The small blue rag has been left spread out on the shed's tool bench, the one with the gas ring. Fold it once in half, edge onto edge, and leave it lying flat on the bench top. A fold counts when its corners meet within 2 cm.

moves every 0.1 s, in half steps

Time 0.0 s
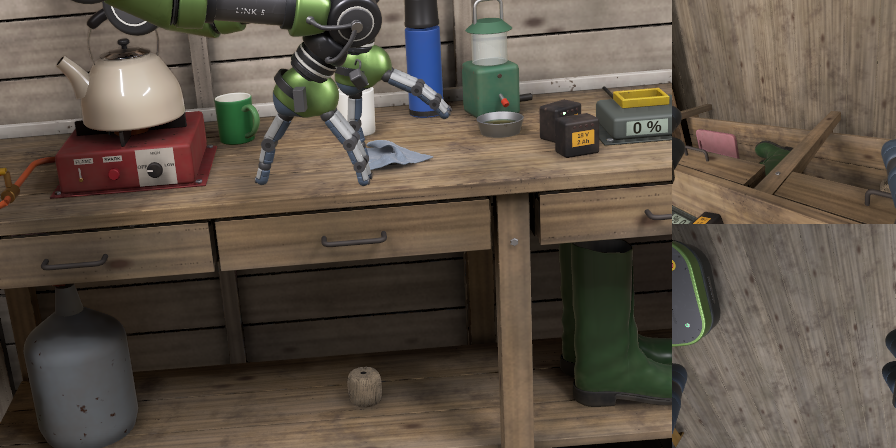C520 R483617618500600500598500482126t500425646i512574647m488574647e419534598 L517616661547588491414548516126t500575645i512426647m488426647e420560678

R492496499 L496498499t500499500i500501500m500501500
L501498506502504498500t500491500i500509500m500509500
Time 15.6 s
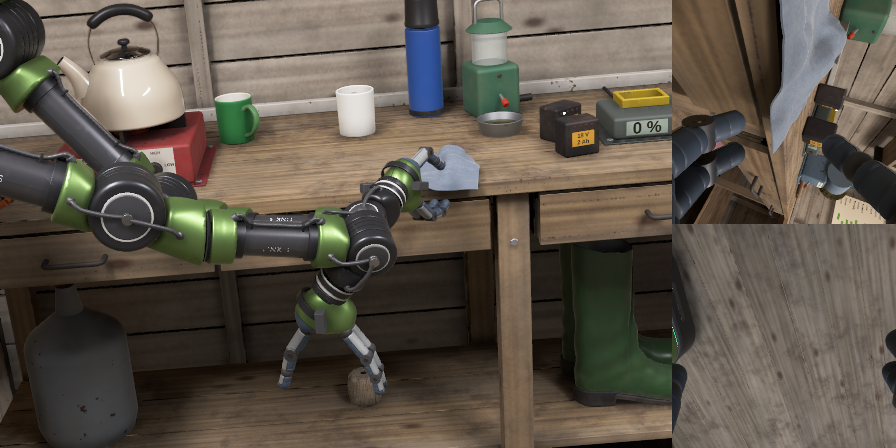C520 R483699618500600500598500482126t500425646i512574647m488574647e420616598 L533658709557527578507404528050t500534645i512466647m488467646e416646678

L491546519522496477500
L492522533
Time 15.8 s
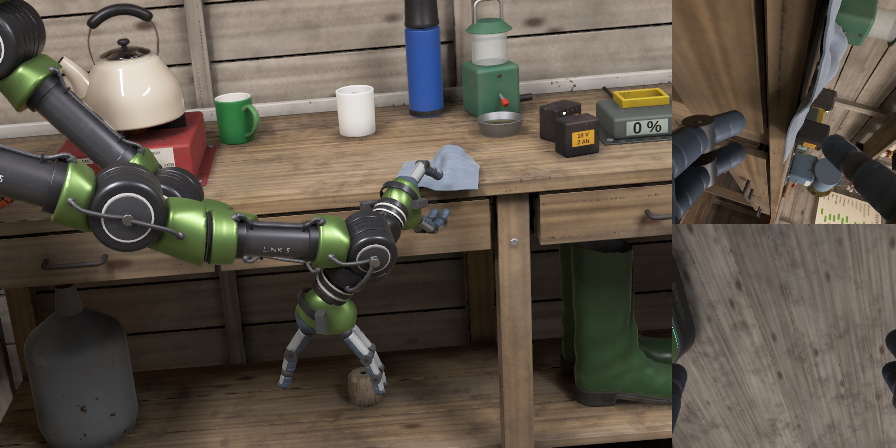C520 R483699618500600500598500482126t500425646i512574647m488574647e420616598 L533662710557518580501402521050t500534645i512466647m488467646e419644678

L496506538
L496500534
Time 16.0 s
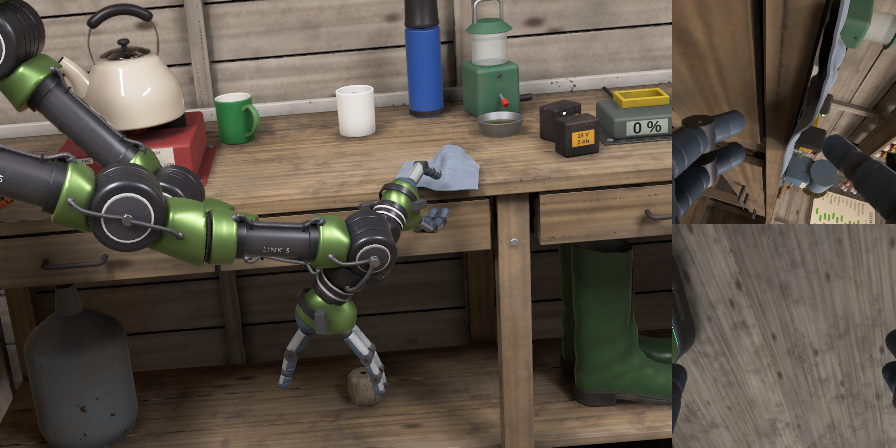C520 R483699618500600500598500482126t500425646i512574647m488574647e419616598 L533662714557516580499402520050t500534645i512466647m488467646e419643679

L496498522
hold
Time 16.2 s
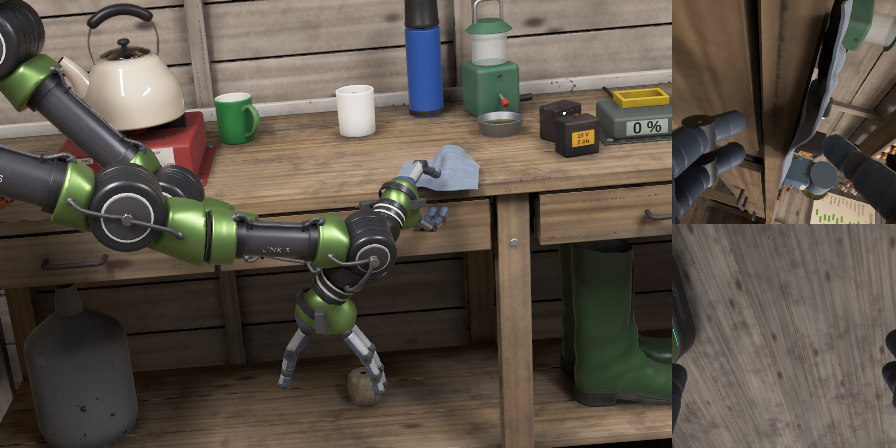C520 R483699618500600500598500482126t500425646i512574647m488574647e419616598 L533662716557517580499402521050t500534645i512466647m488467646e419644680

hold
hold
L498498500
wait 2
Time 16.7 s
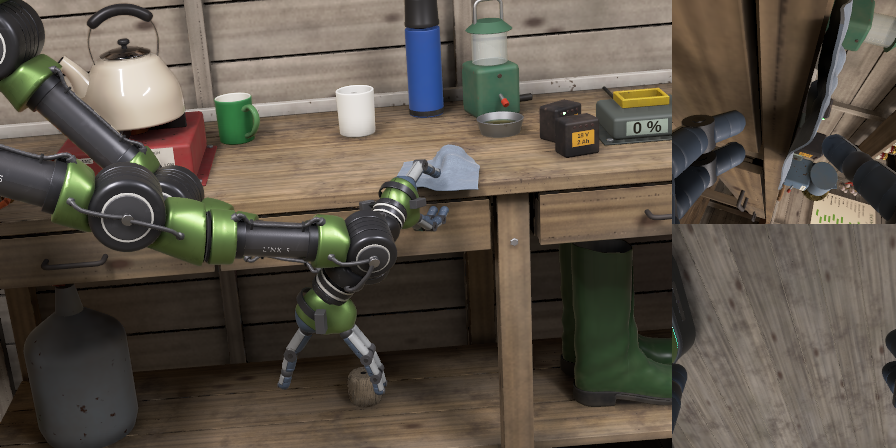C520 R483699618500600500598500482126t500425646i512574647m488574647e420616598 L533662716557517580500402521050t500534645i512466647m488467646e419644680

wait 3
L494494497
L494492497
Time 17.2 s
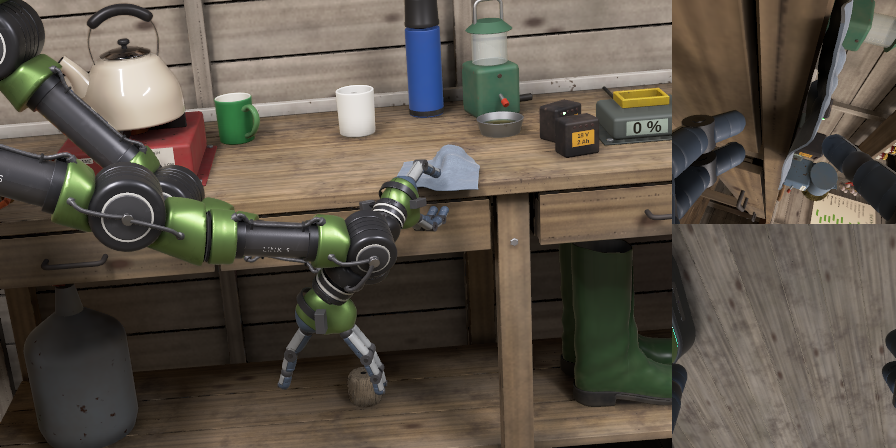C520 R483699618500600500598500482126t500425646i512574647m488574647e420616598 L533662716557517580500402521050t500534645i512466647m488467646e419644680

hold
hold
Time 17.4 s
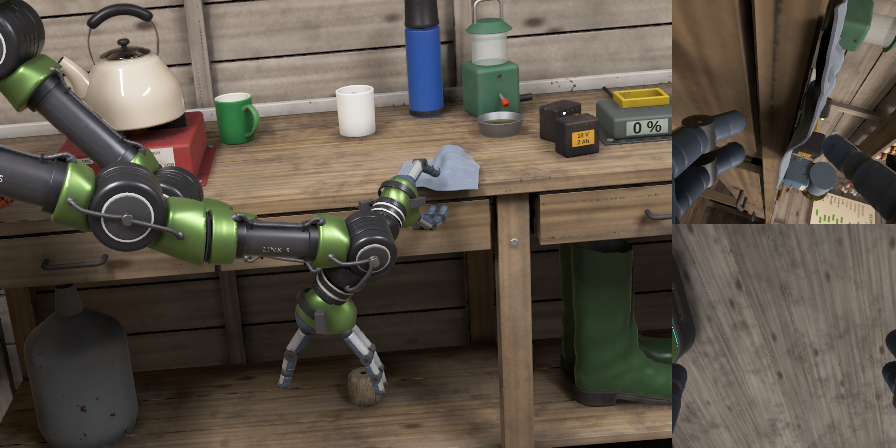C520 R483699618500600500598500482126t500425646i512574647m488574647e420616598 L532662716557517580500402521050t500534645i512466647m488467646e418644680

hold
L498496488
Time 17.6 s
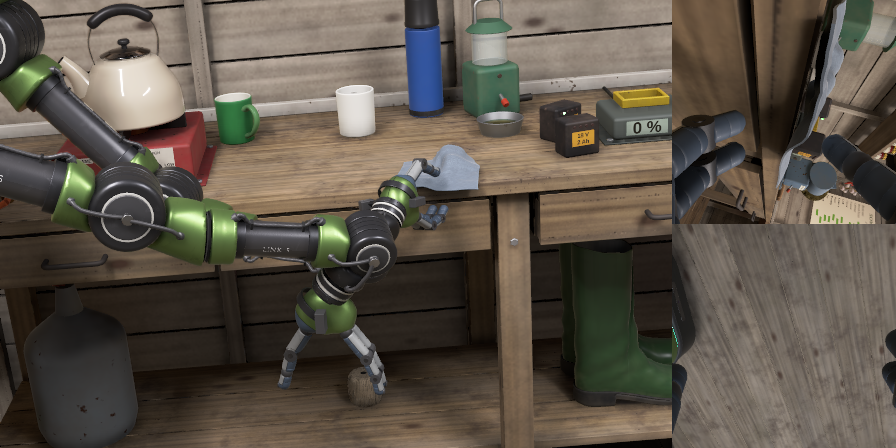C520 R483699618500600500598500482126t500425646i512574647m488574647e420616598 L532662716557517580500402521050t500534645i512466647m488467646e418644680

L498494473
L497482455494500499500
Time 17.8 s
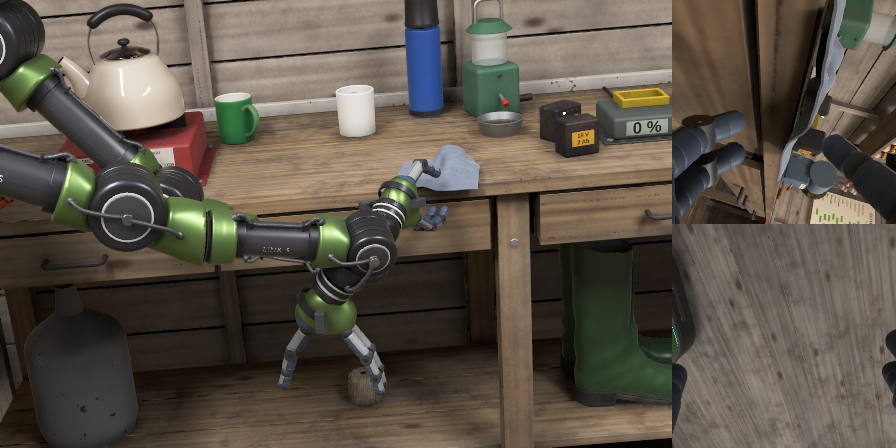C520 R483699618500600500598500482126t500425646i512574647m488574647e420616598 L532661714557517580500402521050t500534645i512466647m488467646e418644679

L497468445486500500500
L495438459470500499500
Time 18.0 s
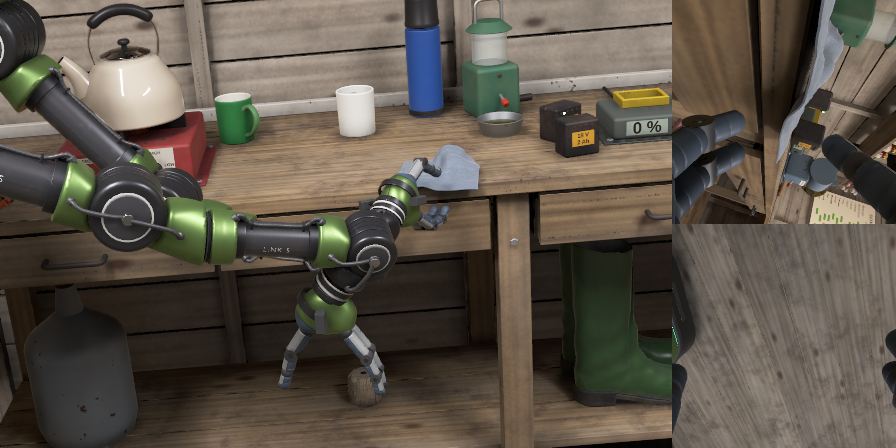C520 R483699618500600500598500482126t500425646i512574647m488574647e420616598 L532659709557520579499403525050t500534645i512466647m488467646e418644678

L492414487456500499500
R494496499 L491398515445500503500
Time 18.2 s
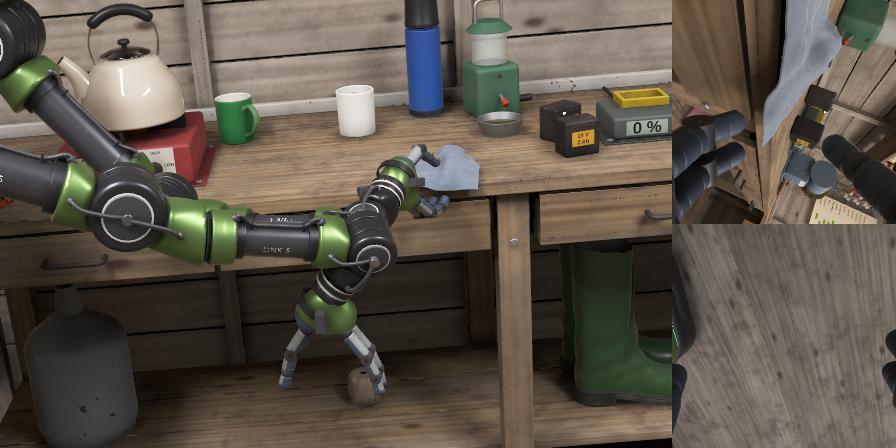C520 R483699618500600500598500482126t500425646i512574647m488574647e420616598 L532652708557530576499407538050t500534645i512466647m488467646e416646677

L490400539440498508500
L490424571446496521500
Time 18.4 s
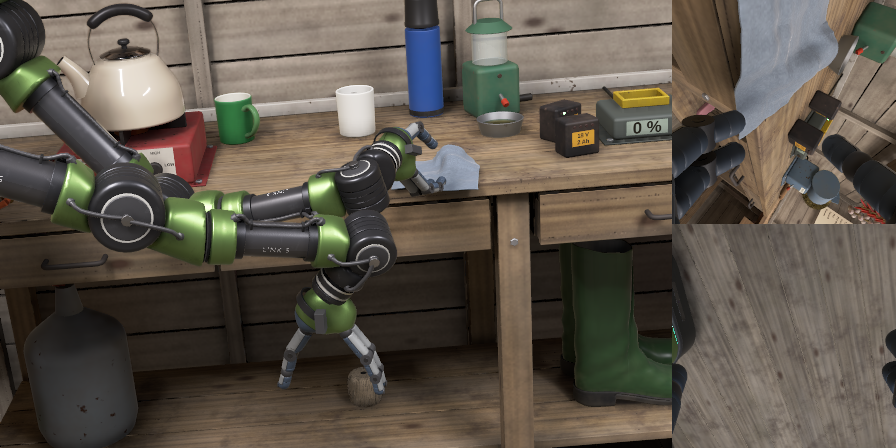C520 R483699618500600500598500482126t500425646i512574647m488574647e419617598 L531645712556545570501415553050t500534645i512466647m488467646e415647678

L490456600454496535500
L492482622462496544500
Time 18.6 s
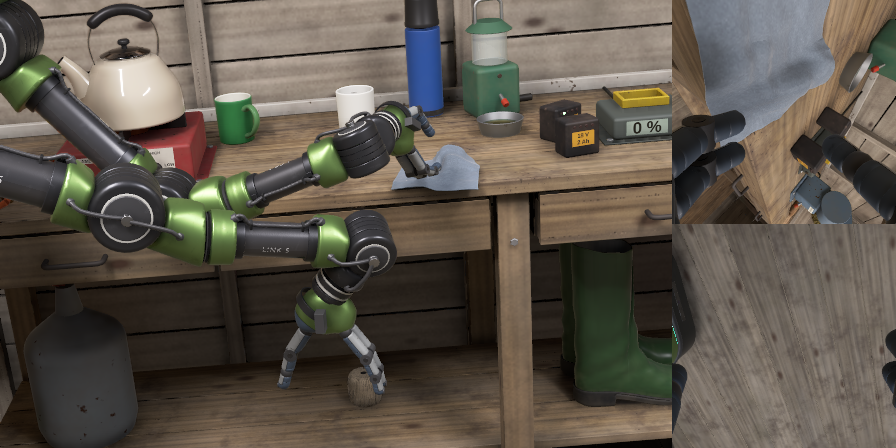C520 R483699618500600500598500482126t500425646i512574647m488574647e419617598 L531642720549559564509423563050t500534645i512466647m488467646e417645681

L490496632466496547500
L490502634468494549500
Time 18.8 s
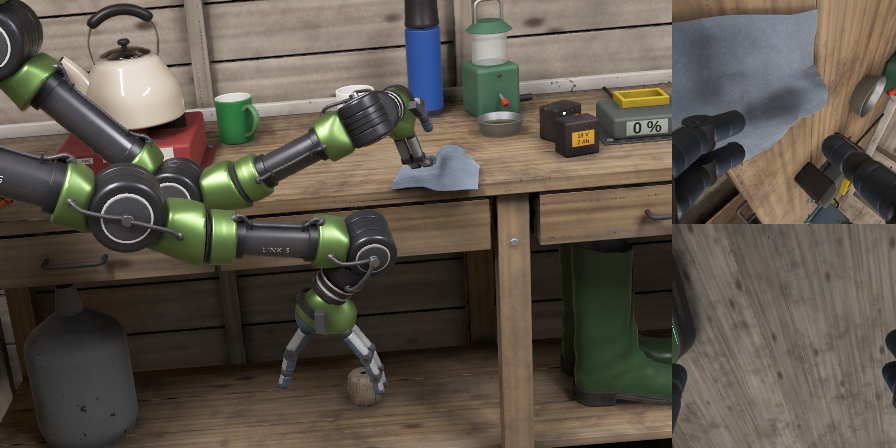C520 R483699618500600500598500482126t500425646i512574647m488574647e419617598 L530642731540571559518431571050t500534645i512466647m488467646e421642686

L488506632470494548500
L492516612475496542500
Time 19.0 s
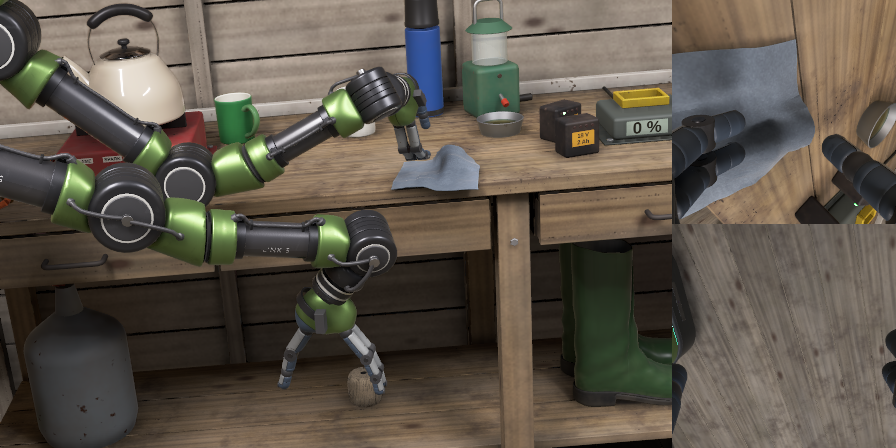C520 R483699618500600500598500482126t500425646i512574647m488574647e419617598 L529643742528580553525441576050t500534645i512466647m488467646e426638692

L492530586480498533500
L494540552
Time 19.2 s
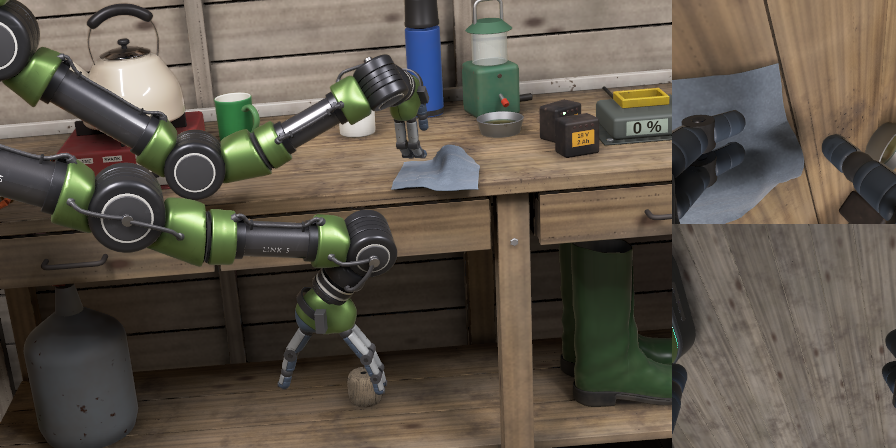C520 R483699618500600500598500482126t500425646i512574647m488574647e419617598 L528646748520585548530448580050t500534645i512466647m488467646e429634697

L496542526494500509500
L497538508
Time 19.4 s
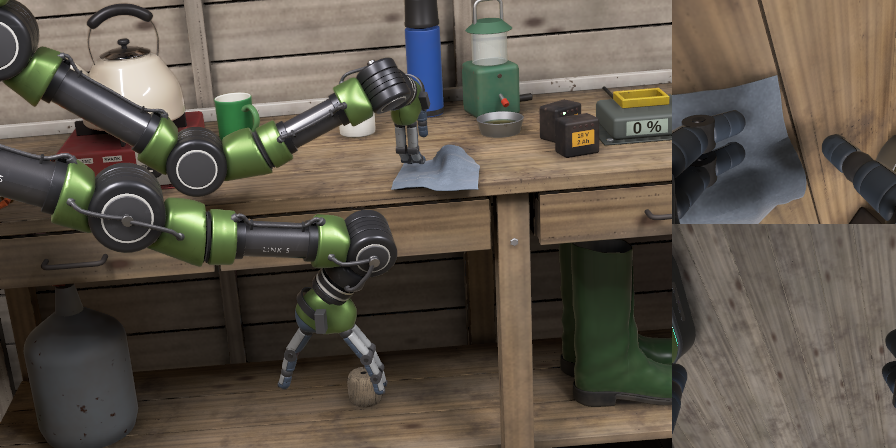C520 R483699618500600500598500482126t500425646i512574647m488574647e419617598 L528650750518586547531449580050t500534645i512466647m488467646e429633699

L496530501
L496520497
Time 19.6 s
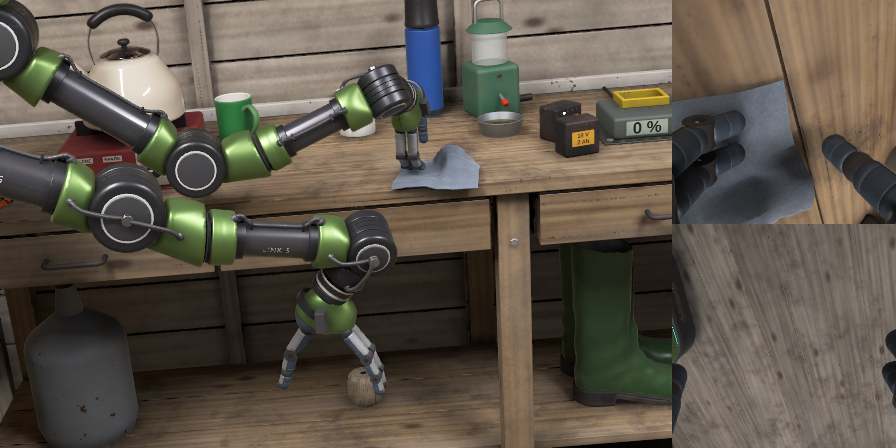C520 R483699618500600500598500482126t500425646i512574647m488574647e419617598 L528653750518586547532450580050t500534645i512466647m488467646e429634699

hold
L494502497500498500500
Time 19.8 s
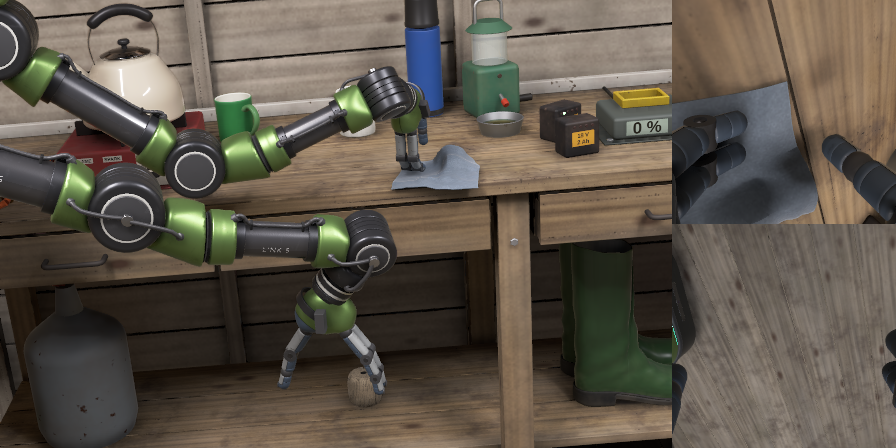C520 R483699618500600500598500482126t500425646i512574647m488574647e419617598 L528653750518586547531450581049t500534645i512468646m488468646e429634699

L490502496500494500500
L483502495500490500500
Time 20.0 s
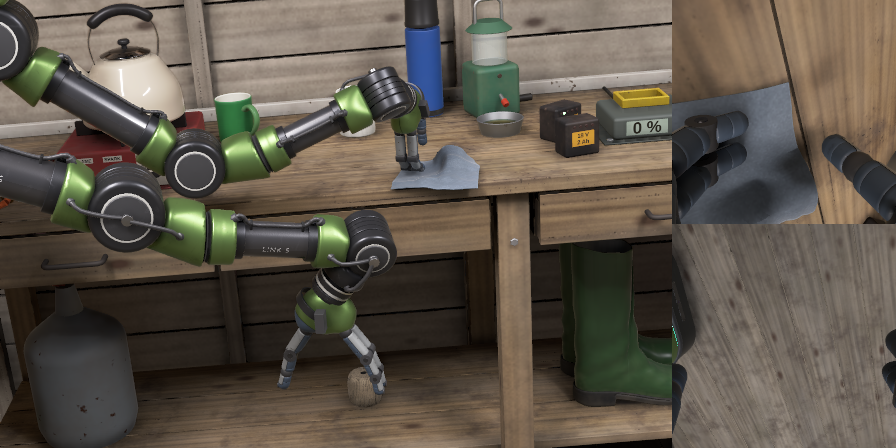C520 R483699618500600500598500482126t500425646i512574647m488574647e419617598 L528653750517586547530450581048t500534645i512469646m488468646e429634699

L475500494500486500500i500498500
L465500490500480500500i500497500
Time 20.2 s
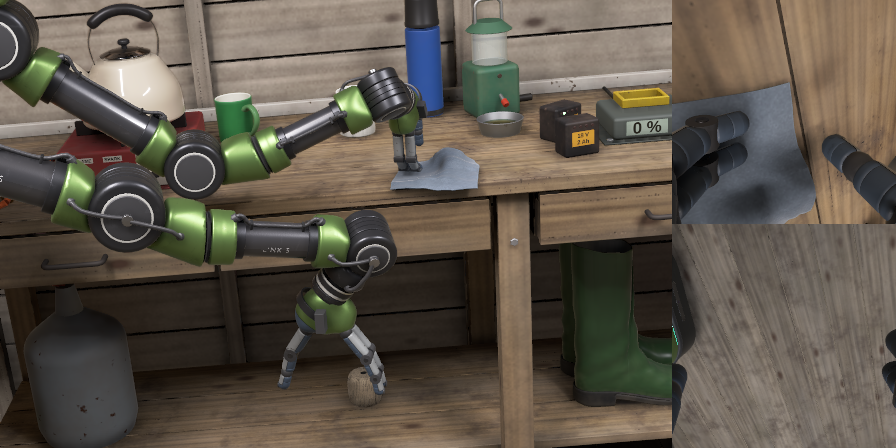C520 R483699618500600500598500482126t500425646i512574647m488574647e419617598 L526653750516587548527450582048t500534645i512469646m488468646e429634699

L459500489500476500500m500498501
L458500487500476500500i500496501m500497501
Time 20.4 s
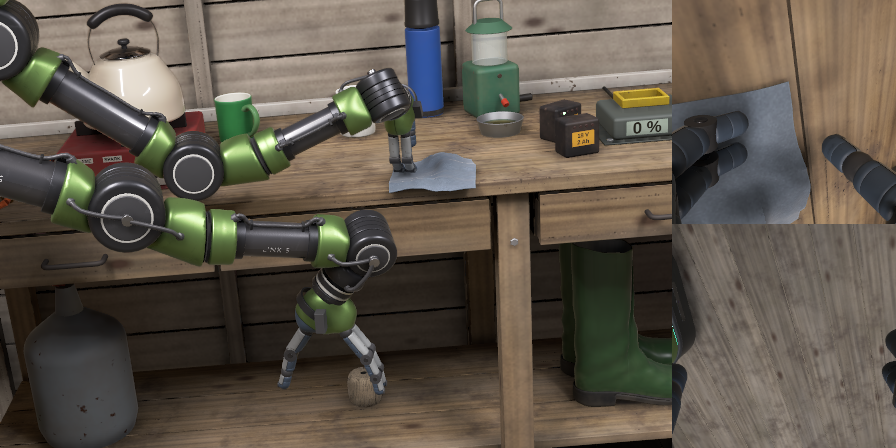C520 R483699618500600500598500482126t500425646i512574647m488574647e419617598 L522653749512587549521450584048t500534645i512468646m488468646e428635698

L462500488500478500500
L471500491500484500500i500496501
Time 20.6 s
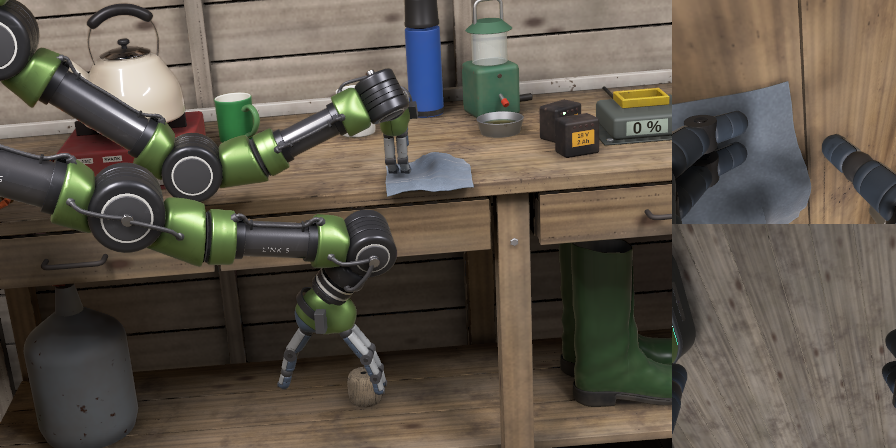C520 R483699618500600500598500482126t500425646i512574647m488574647e419617598 L519653748510587549516450585048t500534645i512468646m488468647e428635697

L479500492502490500500m500497500
L487492494504496499500i500496501m500496500
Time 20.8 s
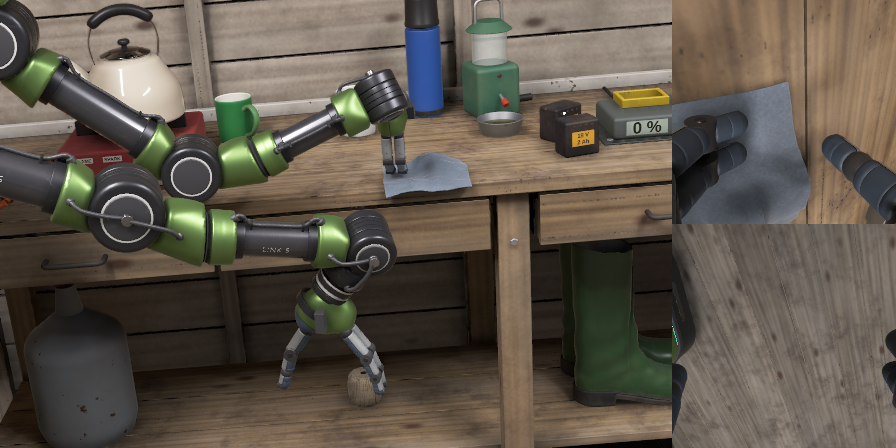C520 R483699618500600500598500482126t500425646i512574647m488574647e419617598 L518653748509586550514450585049t500534645i512468646m488468647e428636697

L491482490509500497500
L500468476513506492500i500496500
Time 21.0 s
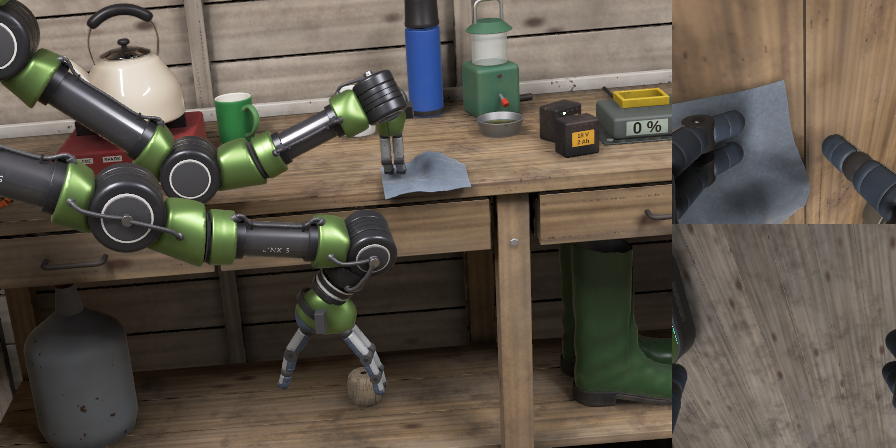C520 R483699618500600500598500482126t500425646i512574647m488574647e419617598 L518652747509585551513448584051t500534645i512465647m488465647e427636696

L509458457520510487500i500498500m500501500
L520464428525512484500i500501500
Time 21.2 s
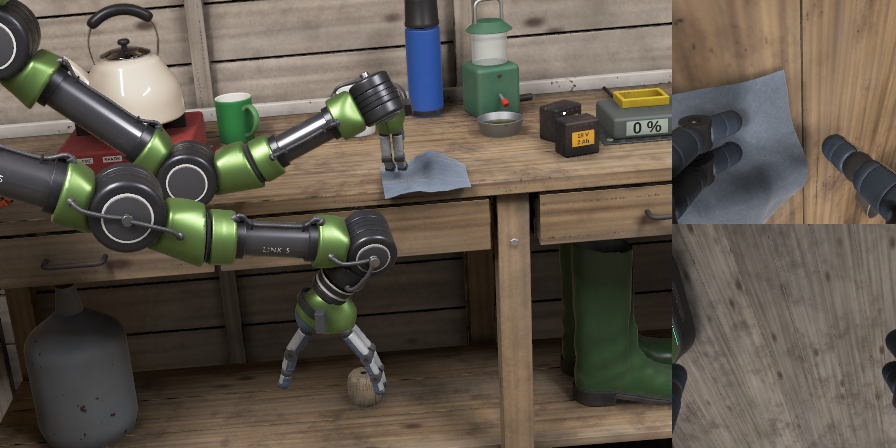C520 R483699618500600500598500482126t500425646i512574647m488574647e419617598 L519649744514582556514443581052t500534645i512464647m488465647e426638694

L530474406529514484500i500502500
L536484390529514484500
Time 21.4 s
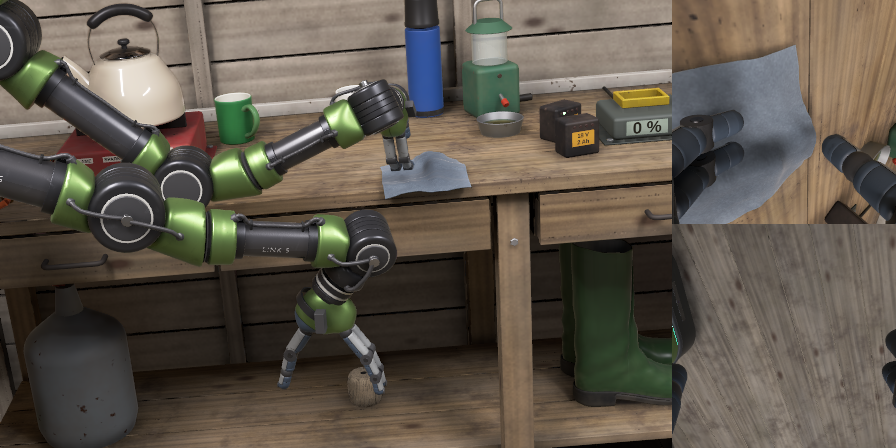C520 R483699618500600500598500482126t500425646i512574647m488574647e419617598 L522647736520576562514436575051t500534645i512466647m488466647e425639690

L539490387529514484500
L536492394527512484500
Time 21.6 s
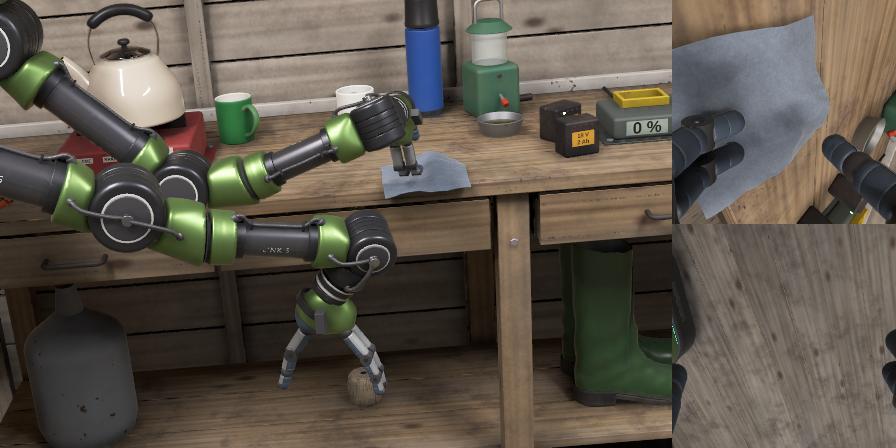C520 R483699618500600500598500482126t500425646i512574647m488574647e419617598 L525646727525570567514429569051t500534645i512466647m488466647e424639686

L532492406524510488500i500501500
L522494427518508491500
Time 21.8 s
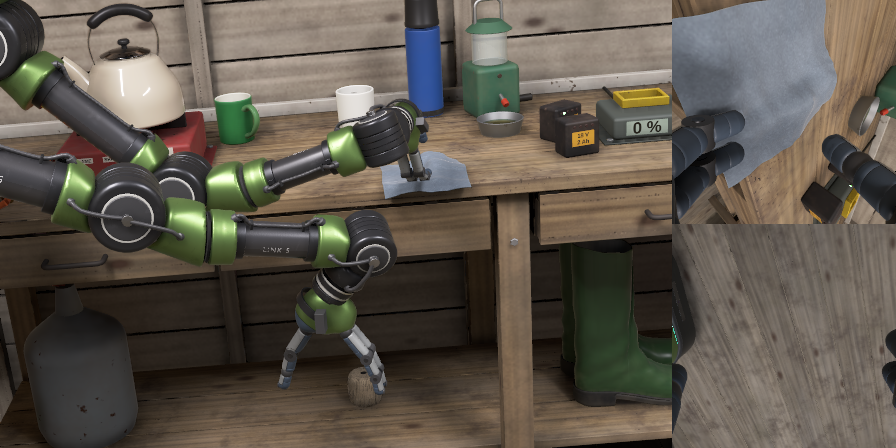C520 R483699618500600500598500482126t500425646i512574647m488574647e419617598 L528645720529564571513424564050t500534645i512466647m488466647e424639681

L515494448511506494500
L507496471507504495500
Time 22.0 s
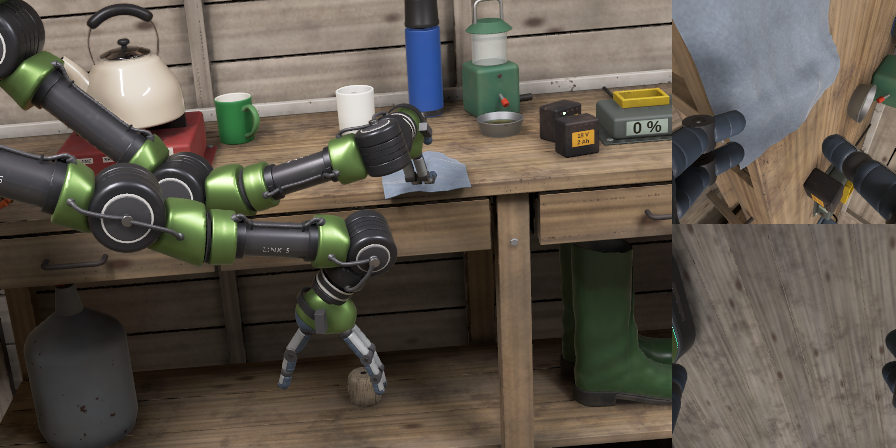C520 R483699618500600500598500482126t500425646i512574647m488574647e419617598 L529645716532562572513422561050t500534645i512467647m488466647e425638679

hold
hold
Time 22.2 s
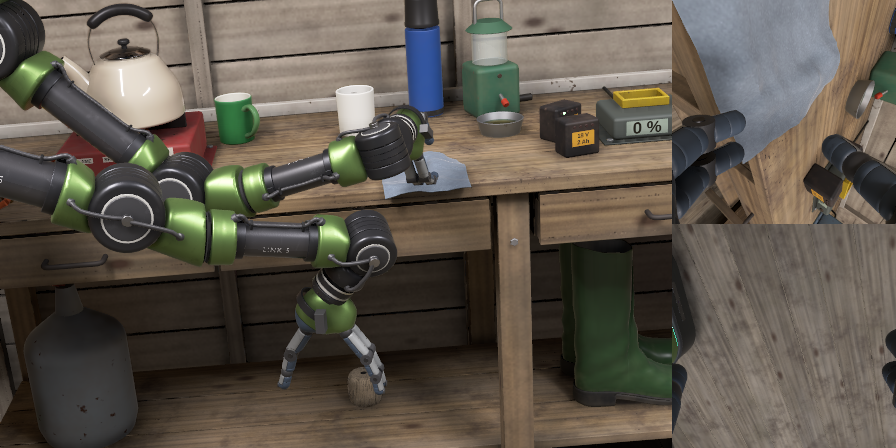C520 R483699618500600500598500482126t500425646i512574647m488574647e419617598 L530645715533561572513421560050t500534645i512467647m488466647e425638678

hold
L499500496502502498500
L497502493507504495500
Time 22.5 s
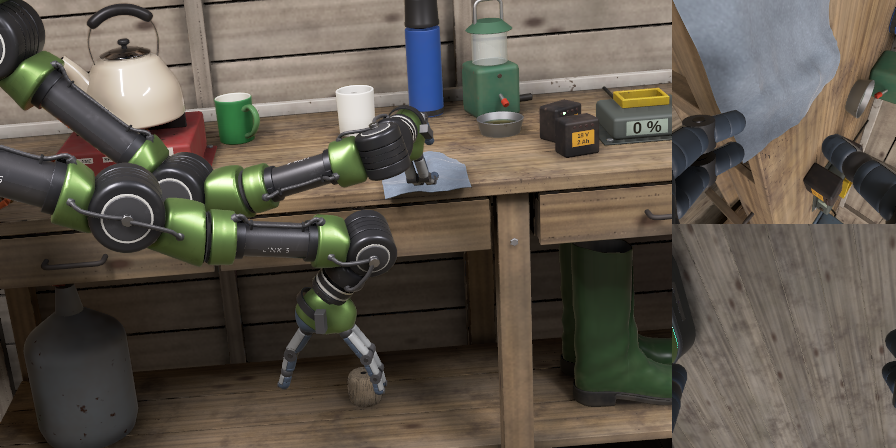C520 R483699618500600500598500482126t500425646i512574647m488574647e419617598 L530645715533561573513421560050t500534645i512467647m488466647e425638678

L494506485513508492500
L493512479522512487500
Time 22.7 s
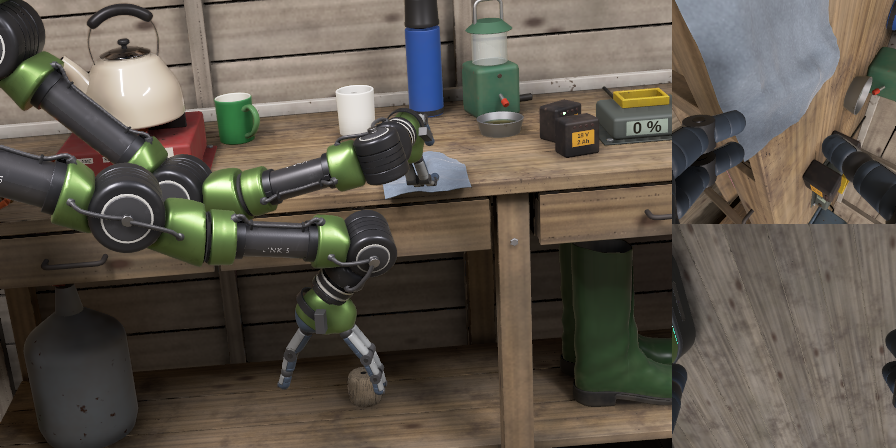C520 R483699618500600500598500482126t500425646i512574647m488574647e419617598 L530645714535558574512419558050t500534645i512467647m488466647e423639678

L491518470531516483500
L491526466538518478500
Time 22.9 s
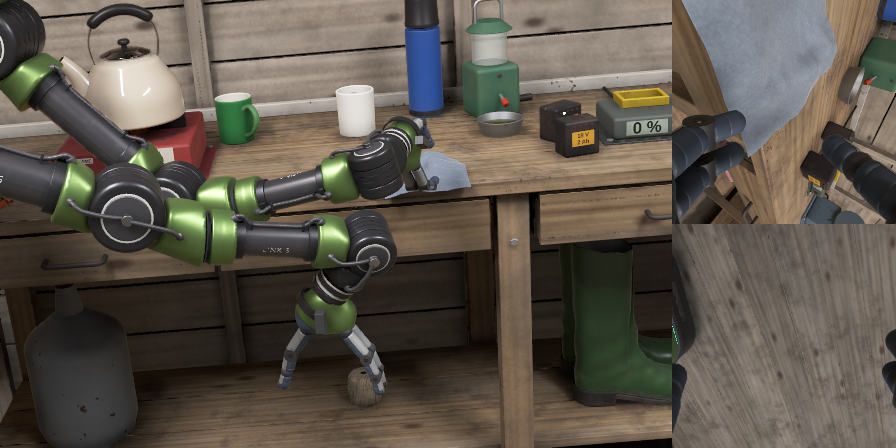C520 R483699618500600500598500482126t500425646i512574647m488574647e419617598 L529647712540551576511415551050t500534645i512467647m488466647e420642677

L491542468542518477500
L490560476542518477500
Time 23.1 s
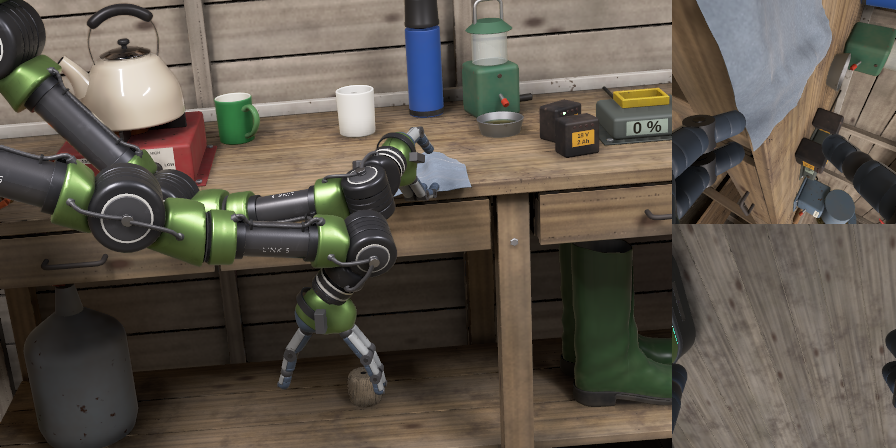C520 R483699618500600500598500482126t500425646i512574647m488574647e419617598 L529649710547539579507409540050t500534645i512467647m488466647e417645677

L491572490538516480500
L493572507529514483500
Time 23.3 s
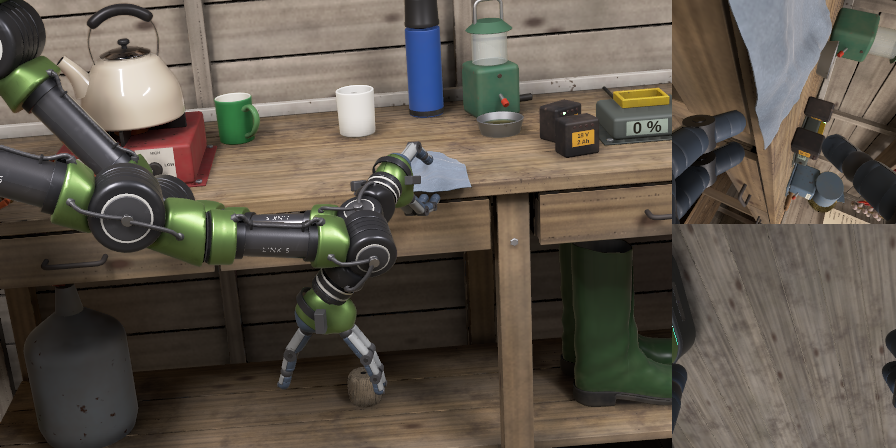C520 R483699618500600500598500482126t500425646i512574647m488574647e419617598 L529655708553526581503404529050t500534645i512467647m488466647e414647677

L494554525520510489500
L494530536
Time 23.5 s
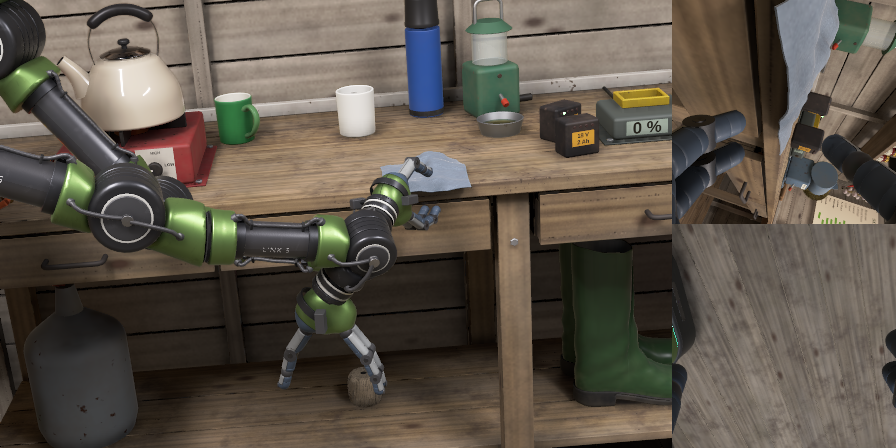C520 R483699618500600500598500482126t500425646i512574647m488574647e419617598 L528660710556519580500403522050t500534645i512467647m488466647e414648678

L496510538
L497500532
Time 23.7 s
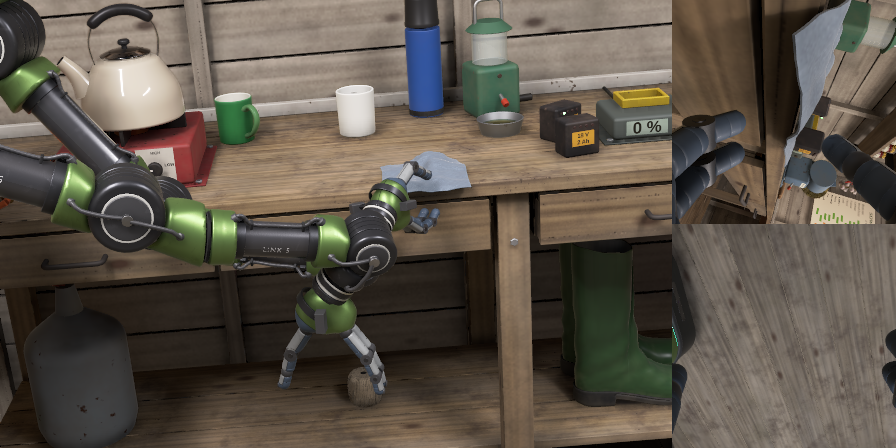C520 R483699618500600500598500482126t500425646i512574647m488574647e419617598 L528662712557517580500402521050t500534645i512467647m488466647e413648680

L496498522
hold
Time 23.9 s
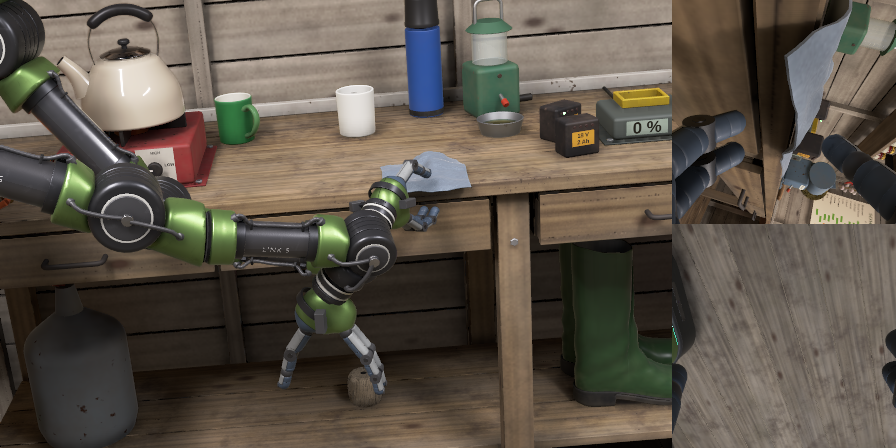C520 R483699618500600500598500482126t500425646i512574647m488574647e419617598 L528662715558517580500402521050t500534645i512467647m488466647e413649681

hold
hold
